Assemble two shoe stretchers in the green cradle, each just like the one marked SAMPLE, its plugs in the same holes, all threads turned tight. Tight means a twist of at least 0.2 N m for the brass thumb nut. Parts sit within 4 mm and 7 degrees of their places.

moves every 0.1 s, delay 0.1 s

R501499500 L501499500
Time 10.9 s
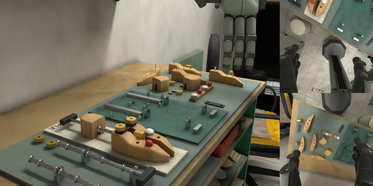C520 R570519531500600501484501401126t500425645i523574647m500574647r477574647e629438577 L552540426501600500516500599126t500576645i523426647m500426647r477426647e583447361

R501496500 L501496500
R502490500e498491499 L501490500e499491501
R502483499e498483500 L502483500e498483501
R502481499e497480500 L502481500e498480501
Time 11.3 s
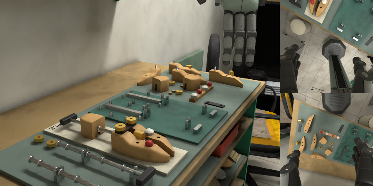C520 R570516531501600501484501401126t500425645i523574647m500574647r477574647e629436577 L552537426501600500516500599126t500576645i523426647m500426647r477426647e583445361

R502485500e497485499 L502485499e498485501
R501493500 L501493499
hold
hold
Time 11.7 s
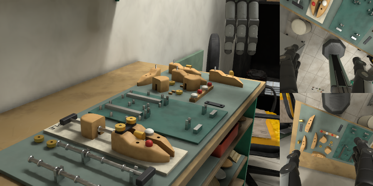C520 R570511531501600501484501401126t500425645i523574647m500574647r477574647e629430577 L552533426501600500516500599126t500576645i523426647m500426647r477426647e583439361

hold
hold
hold
B503506495
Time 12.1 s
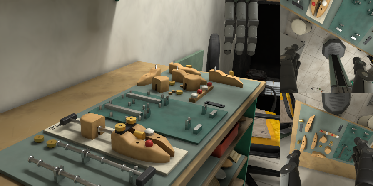C520 R570511531501600501484501401126t500425645i523574647m500574647r477574647e629430577 L552533426501600500516500599126t500576645i523426647m500426647r477426647e583439361

L501499500 B507515486
B512526476
B518536468
B523545461
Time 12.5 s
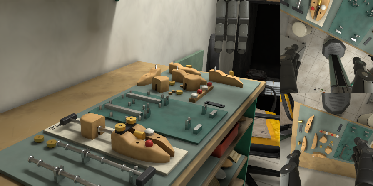C520 R569511530500600500479500402126t500425645i523574647m500574647r477574647e629430573 L546532426501600499521501598126t500576645i523426647m500426647r477426647e576439359

B526551455
B527554451
B529556448
B530557446
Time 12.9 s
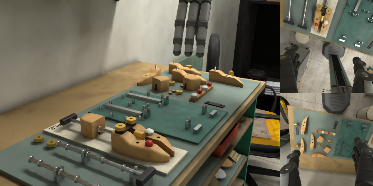C520 R563511522501600501466501406126t500425645i523574647m500574647r477574647e630430558 L526533421501600500534500594126t500576645i523426647m500426647r477426647e549439353

B529556448
B527553452
B524547457
B520541463
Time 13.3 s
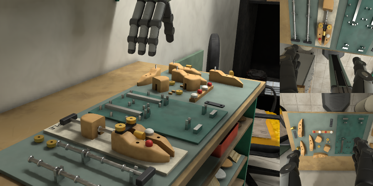C520 R558511516501600501452501412126t500425645i523574647m500574647r477574647e629430542 L505533422501600499548500588126t500576645i523426647m500426647r477426647e517439351

B515531471
B510521481
B505510491
hold
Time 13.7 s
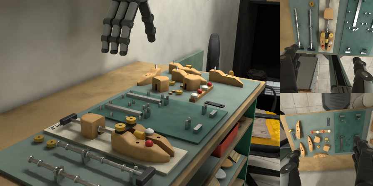C520 R554511513501600501446501416126t500425645i523574647m500574647r477574647e628430532 L495533424501600499555500584126t500576645i523426647m500426647r477426647e499439353

hold
hold
hold
hold
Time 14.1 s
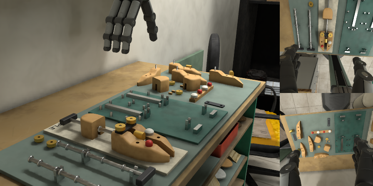C520 R556511514501600500446501416126t500425645i523574647m500574647r477574647e628430532 L496532425501600499555500584126t500576645i523426647m500426647r477426647e498439353

hold
R502499500
R504498503500501501500
R505497507501502501500
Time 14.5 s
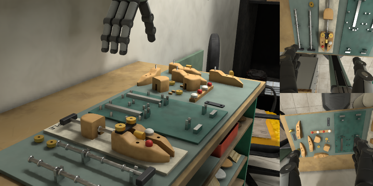C520 R555511514501600500446501416126t500425645i523574647m500574647r477574647e627430532 L495533424501600499555500584126t500576645i523426647m500426647r477426647e498439353

R506497511501503501500
R506496514501503502500e509498498
R507495517502504502500e513496497
R510494519502505502500e514497498
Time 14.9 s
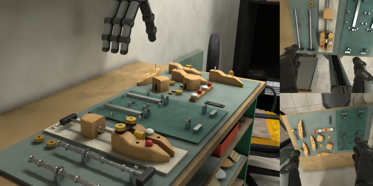C520 R557509519499600502442501419126t500425645i523574647m500574647r477574647e631430532 L496532424501600499555500584126t500576645i523426647m500426647r477426647e498439353

R513494522502506502500e517499499
R515494525502506503500e520500499
R517494526502507503500e522501498
R518494527502507503500e523502498
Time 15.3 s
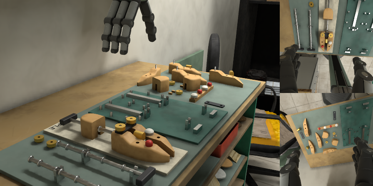C520 R562507530495600505435500424126t500425645i523574647m500574647r477574647e640430531 L496532424501600499555500584126t500576645i523426647m500426647r477426647e498439353

R520494529502507504500e525504498
R523495530501508504500e527506499
R526497529501508504500e527507498
R527499528501508504500e528509498
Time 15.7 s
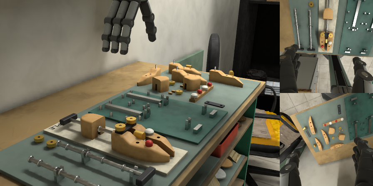C520 R571505543490599507427497432126t500425645i523574647m500574647r477574647e652432530 L496532424501600499555500584126t500576645i523426647m500426647r477426647e498439353

R528502527500508504500e528512499
R529505525499508504500e528515499
R529508524498508504500e528517500
R528512521498507505500e526520500
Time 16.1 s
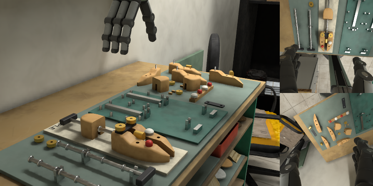C520 R583507555484598507419491441126t500425645i523574647m500574647r477574647e665438530 L496533424501600499555500584126t500576645i523426647m500426647r477426647e498439353

R527516519497506505500e525523501
R524519515496505504500e522524502
R521522512496504504500e519526503
R517525508496503504500
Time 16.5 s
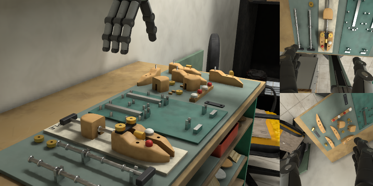C520 R594514563477597503416482449126t500425645i523574647m500574647r477574647e677448530 L496532425501600499555500584126t500576645i523426647m500426647r477426647e498439353

R513528504495502504500
R509530502495500503500e510530507
R504532499495498503500e505534510
R499532496495497503500e502533510
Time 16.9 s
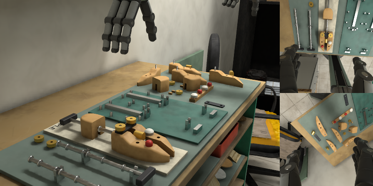C520 R599527565471596496417473452126t500425645i523574647m500574647r477574647e684462532 L496532425501600499555500584126t500576645i523426647m500426647r477426647e498439353

R494531492495496502500e498532511
R490531490496495502500e494532512
R487530488496493502500e490531513
R484527487497492501500e486527514
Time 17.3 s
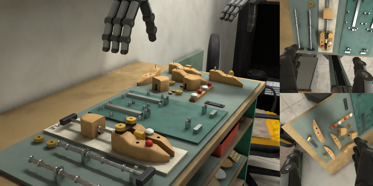C520 R596541562468594487421466449126t500425645i523574647m500574647r477574647e684475536 L496532425501600499555500584126t500576645i523426647m500426647r477426647e498439353

R482526485498491500500e483524515
R481523485499490500500e481519513
R480520485500489500500
R481518486500489499500
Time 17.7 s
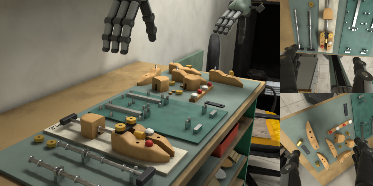C520 R588553557470593479429463439126t500425645i523574647m500574647r477574647e677485542 L496532425501600499555500584126t500576645i523426647m500426647r477426647e498439353

R481516487501489499500e476510512 Le500500503
R482514488503489498500e476505511
R481512489504488498500e474501512
R484510490504488497500e474498511
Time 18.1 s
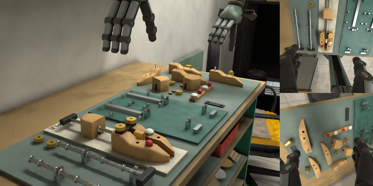C520 R580560552476594476440466428126t500425645i523574647m500574647r477574647e668489547 L496532425501600499555500584126t500576645i523426647m500426647r477426647e498439353

R488507493505489497500e476497509
R490505496506490496500e477495508
R492504498506491496500e478492507
R493502500506491497500e480490504
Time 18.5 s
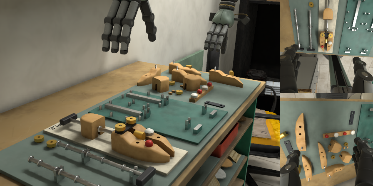C520 R575563550484597480450475417126t500425645i523574647m500574647r477574647e658488550 L496533425501600499555500584126t500576645i523426647m500426647r477426647e498439353

R495500501506491496500e480489505
R497499503506492496500e483489504
R498499504506494496500
R499498505506494497500e485488501
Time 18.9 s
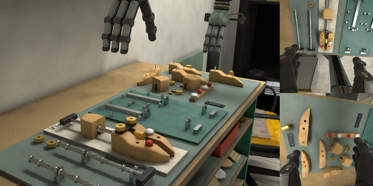C520 R573564552492599487460485410126t500425645i523574647m500574647r477574647e650483552 L496532425501600499555500584126t500576645i523426647m500426647r477426647e498439353

R500497506506495497500e488486501
R500496506506496497500e489488501
R501497505505496497500e490491501
R501496505504497497500e492492501
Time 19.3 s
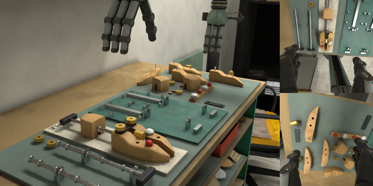C520 R572563555497600495467494406126t500425645i523574647m500574647r477574647e646479553 L496532425501600499555500584126t500576645i523426647m500426647r477426647e498439353

R501496505503498498500e492493500
R501497504503498498500e493493500
R502498502502498499500e496496500
Re497497500
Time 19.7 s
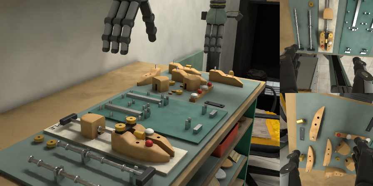C520 R573562557500600499470499405126t500425645i523574647m500574647r477574647e643476553 L496532425501600499555500584126t500576645i523426647m500426647r477426647e498439353

R501499499501500500500
hold
hold
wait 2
R502498498
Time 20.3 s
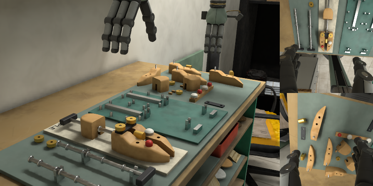C520 R573562558500600500470500405126t500425645i523574647m500574647r477574647e643475553 L496532425501600499555500584126t500576645i523426647m500426647r477426647e498439353

hold
R501498498
hold
hold
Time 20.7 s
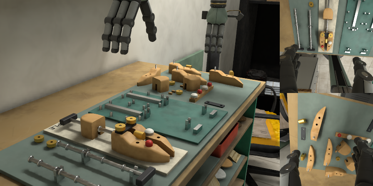C520 R573562557500600500470500405126t500425645i523574647m500574647r477574647e643475553 L496532425501600499555500584126t500576645i523426647m500426647r477426647e498439353

R505499501500501500500 L495499488t500499500i500501500m500501500r500501500
R510499503500502500500t500504500i500496500m500496500r500496500e505497498 L488499475t500496500i500504500m500504500r500504500
R514498504500504500500t500507500i500493500m500493500r500493500e510497498 L482500462t500492500i500508500m500508500r500508500
R516498505500506500500t500510500i500490500m500490500r500490500e511500498 L477500453t500490500i500510500m500510500r500510500
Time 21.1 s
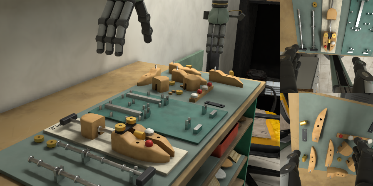C520 R576562559500600500468500405126t500427645i523572647m500572647r477572647e645475552 L492532418501600499555500584126t500573645i523429647m500429647r477429647e498440348

R519502507500508500500t500510500i500489500m500489500r500489500 L473501449t500489500i500511500m500511500r500511500
R520507509501510500500t500509500i500489500m500489500r500489500 L472506449500501500500t500491500i500511500m500511500r500511500
R517515509501512500500t500508500i500489500m500489500r500489500 L474518453t500492500i500511500m500511500r500511500e505523467
R513523506500513499500t500506500i500489500m500489500r500489500 L478531459t500494500i500511500m500511500r500511500
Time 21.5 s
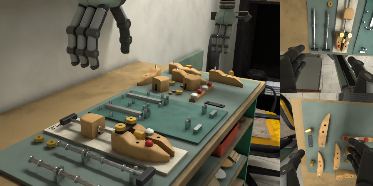C520 R584564562500600500456500410103t500438646i523558647m500558647r477558647e652477551 L480534397501600501555499583102t500562645i523442647m500442647r477442647e501449329

R509526504500513499500t500506499i500489499m500489499r500489499 L483543467t500494500i500511500m500511500r500511500
R505524502500511500500t500506499i500489499m500489499r500489499 L487551476499501501500t500493500i500511500m500511500r500511500
R503521500500508500500t500508499i500489500m500489500r500489500 L492554485t500492499i500511500m500511500r500511500e491529497
R502518499500506500500t500509499i500489500m500489500r500489500 L496551492t500491499i500512500m500512500r500512500e490530499
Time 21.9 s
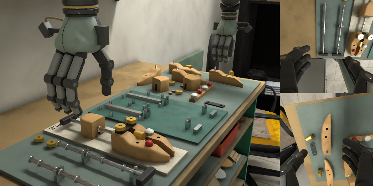C520 R587575564501600499441500419084t500444645i523546646m500546646r477546646e654480551 L473554385501600500556499583083t500555646i523455647m500455647r477455647e501461320

R502514499t500510499i500488500m500488500r500488500 L500542495t500491500i500512500m500512500r500512500e492525501
R501510500500501501500t500510500i500490500m500490500r500490500 L501529498t500490500i500512500m500512500r500512500e494518502
Rt500510500i500495500m500495500r500495500 L501514499t500490500i500512500m500512500r500512500
R502501499t500510500i500497500m500497500r500497500 Lt500490500i500512500m500512500r500512500
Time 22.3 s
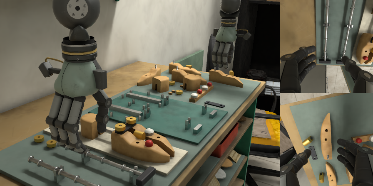C520 R587580564501600499437500422062t500454645i523533646m500533646r477533646e653482551 L473570383501600500556500583060t500546645i523468647m500468647r477468647e498471320

Rt500511500i500498500m500498500r500498500 Lt500490500i500506500m500506500r500506500
Rt500502500 Lt500489500i500506500m500506500r500506500
Rt500510499i500493499m500493499r500493499 Lt500488500
Rt500501500i500499500m500499500r500499500 Lt500488500
